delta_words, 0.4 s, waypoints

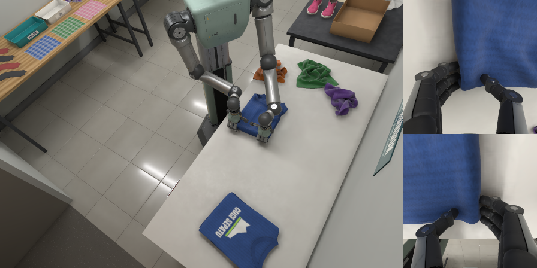R 26 1444 961, 4 100 5, -57 6 -82, 40, tips 0 -31 145, 23 27 147, 0 27 146, -23 27 147. L 202 1444 856, 9 99 14, 53 -16 83, 38, tips 0 29 145, 23 -28 146, 0 -27 147, -23 -26 147. Base. Camera 2266, -12 84 53, 99 14 0

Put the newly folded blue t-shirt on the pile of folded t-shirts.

R down 2 away 2 tipnear 2 tipleft 1 close 13t500506500i500492500m500492500r500492500 L right 4 down 2 away 6 tipaway 0 close 24t500493500i500506500m500507500r500508500 B500500500
